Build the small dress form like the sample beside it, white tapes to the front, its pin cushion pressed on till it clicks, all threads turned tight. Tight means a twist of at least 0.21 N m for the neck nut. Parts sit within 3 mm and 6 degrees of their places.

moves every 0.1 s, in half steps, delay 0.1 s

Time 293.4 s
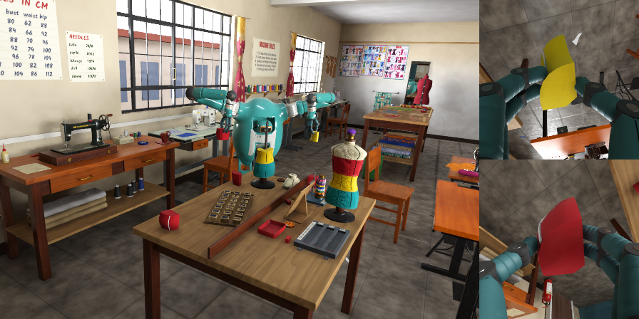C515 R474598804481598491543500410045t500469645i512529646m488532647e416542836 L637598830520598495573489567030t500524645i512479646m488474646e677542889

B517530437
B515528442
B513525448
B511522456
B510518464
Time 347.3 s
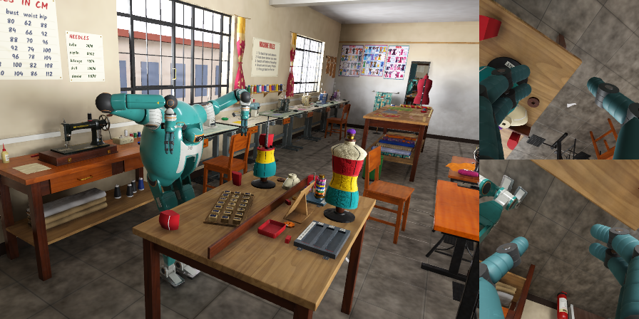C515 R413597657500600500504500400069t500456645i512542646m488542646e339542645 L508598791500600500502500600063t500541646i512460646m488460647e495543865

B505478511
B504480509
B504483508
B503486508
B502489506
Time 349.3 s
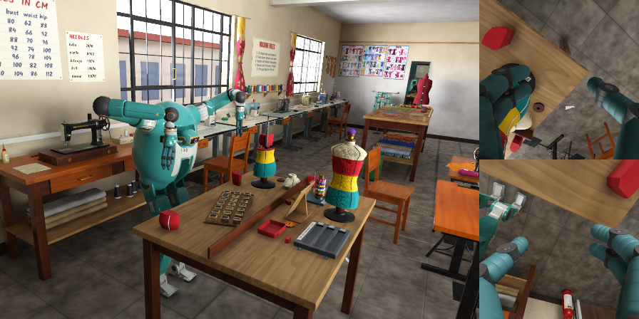C515 R417610625494600502488501401069t500456645i512542646m488542646e346544624 L500598782500600500496500600063t500541646i512460646m488460647e483543855

R528572397501536509500
R528574397501536509500
R528574397504536510500e584530483
R526570403503534508500
R526562413502530506500
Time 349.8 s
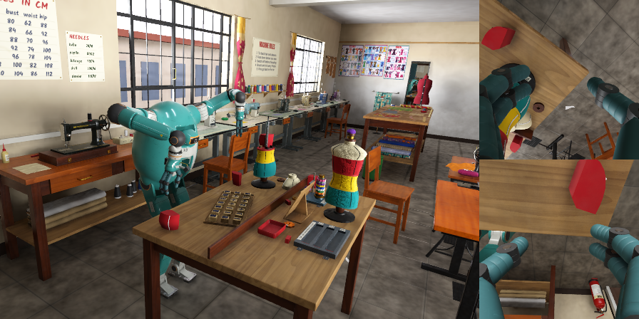C515 R424630598486599508456501410069t500456645i512542646m488542646e365551618 L500598782500600500496500600063t500541646i512460646m488460647e483543855

R519548436500522504500
R513530456501516502500
R508514479
hold
hold
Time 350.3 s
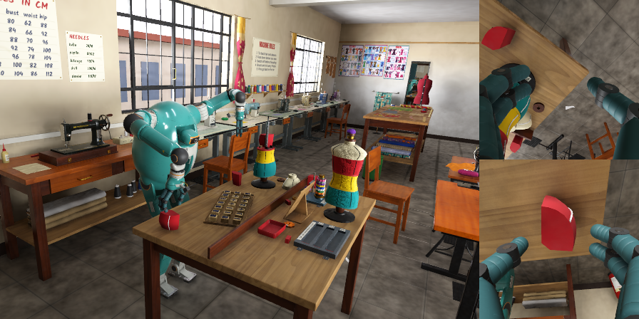C515 R428642583484598513439501420069t500456645i512542646m488542646e381560617 L500598782500600500496500600063t500541646i512460646m488460647e483543855

hold
R494516506499502503500
R489534509
R488542510
R491540508
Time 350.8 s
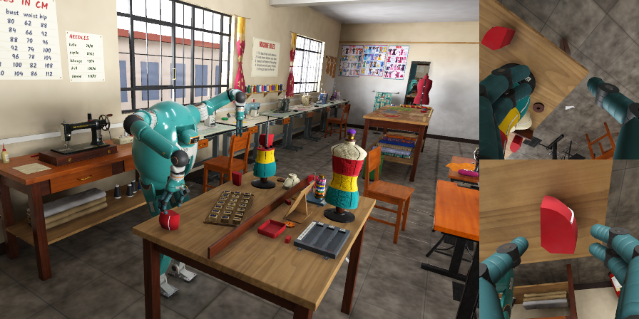C515 R427645584483598513439500421069t500456645i512542646m488542646e380561617 L500598782500600500496500600063t500541646i512461646m488460647e483543855

R493538507
R496534505
R497520502
hold
hold
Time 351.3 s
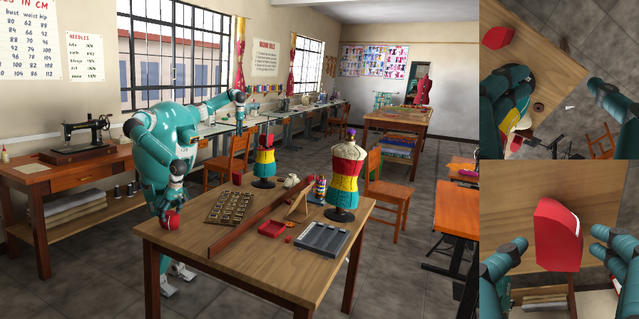C515 R426654586483598513439500421069t500456645i512542646m488542646e380565616 L500598782500600500496500600063t500541646i512460646m488460647e483543855

R500500500500502500500t500505500i500496500m500496500
R500500500t500512500i500488500m500488500
Rt500512500m500488500
Rt500512500i500488500m500488500
Rt500501500i500501500m500499500
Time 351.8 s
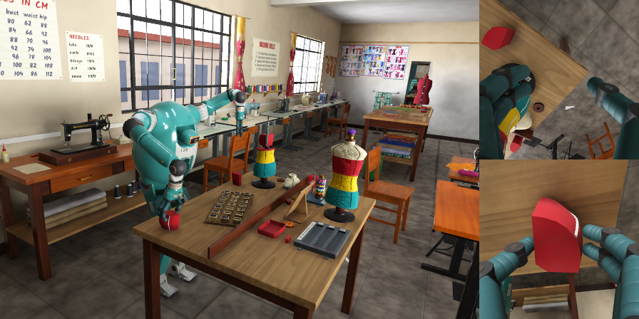C515 R425654586483598513438500421049t500467645i512532646m488533647e380565616 L500598782500600500496500600063t500541646i512460646m488460647e483543855

Rt500505499i500499500m500496499
Rt500511497i500495499m500491498
Rt500515496i500490498m500488497
Rm500487497
Rt500516496i500489498m500483497
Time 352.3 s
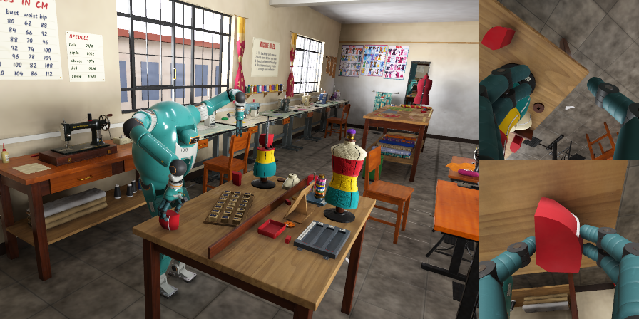C515 R426654586483598513438500421045t500469645i512529646m488533646e380565616 L500598782500600500496500600063t500541646i512460646m488460647e483543855

R500498500
R500486500m500484497
R500472500
R500458500e491472501
R501450502
R500454500
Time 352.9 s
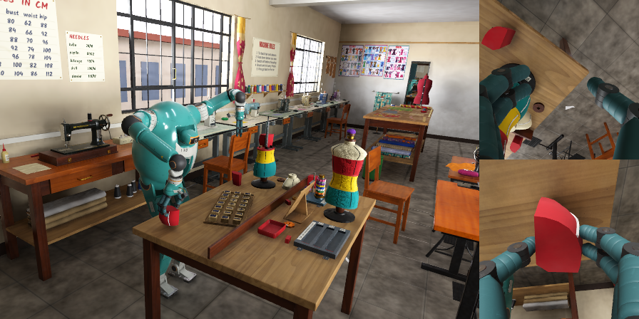C515 R425648585483598513438499421044t500469645i512528646m488532647e378562616 L500598782500600500496500600063t500541646i512460646m488460647e483543855

R500466500
R500484500
hold
hold
R500500500
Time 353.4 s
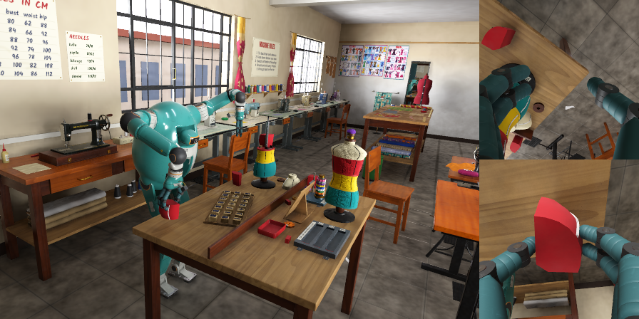C515 R426642586483598513438500421044t500469645i512528646m488532647e377558617 L500598782500600500496500600063t500541646i512460646m488460647e483543855

R498498501500496500500 L499502498
R498492511500480500500 L498514485502506499500
R495484522500462500500 L497530469502514496500
R492474536500438500500 L495550447503524493500
R489464547500418500500 L493566429505532492500
R488460555500406500500e458466508 L491576418505536490500
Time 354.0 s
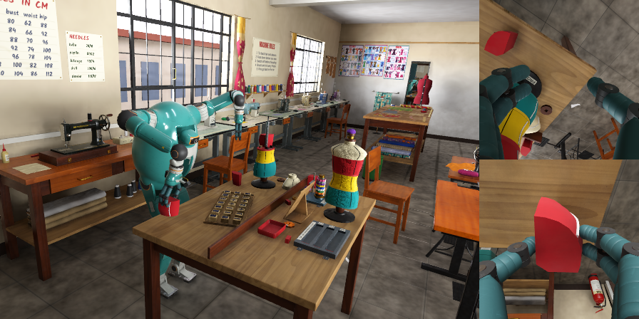C515 R424638590480598507463499407044t500469645i512528646m488532647e373555617 L500604776503600501507498600063t500541646i512461646m488460647e490544849

R487458558500400500500e454466510 L488584410504540488500
R485458559501400502500e453470511 L489586408503540486500
R484462557501400502500 L488586410501538487500
R486460556501400502500 L490576417500538488500
R484458557501400502500 L491568425501534490500
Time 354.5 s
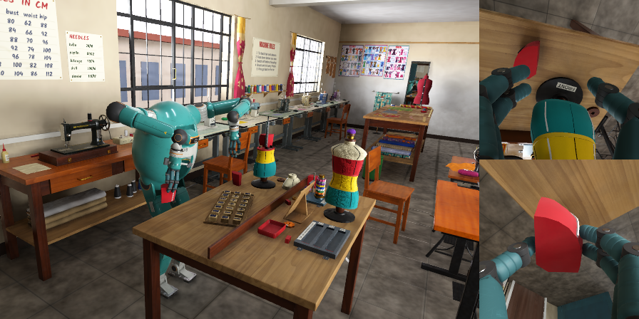C515 R421627605483598488552499414044t500469645i512528646m488532647e360548619 L497627752514599503541491591063t500541646i512461646m488460647e510554820

R484458557501400502500 L494554445499526491500e517532430
R484458557500400500500 L495536463498516494500e509520454
R483458556500400500500 L498516482500508496500
R483456556501400502500
R483460556499400503500
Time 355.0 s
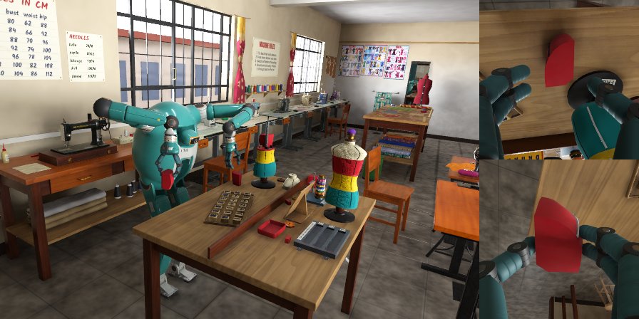C515 R417616620500598478600498492044t500469645i512528646m488532647e344545624 L496639738521598500558488580063t500541646i512461646m488460647e514562803

R485460555501400502500
R485460555501400502500 L500500500
R486460553500400500500
R485460552500402500500
R487464546499410503500e471512514
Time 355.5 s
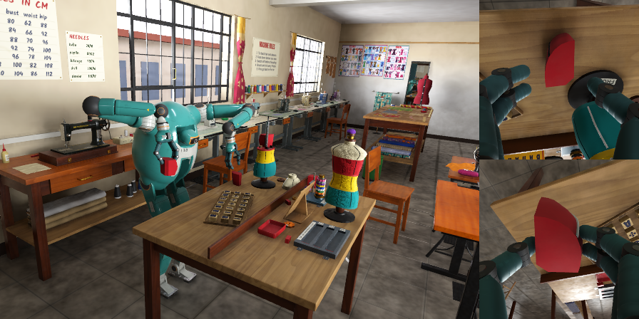C515 R413605635517598486565499576044t500469645i512528646m488532647e329545632 L496639738522598499558488580063t500541646i512461646m488460647e514562803

R489472535499430503500
R494480525500450500500
R498492511500474500500
R499498503
hold
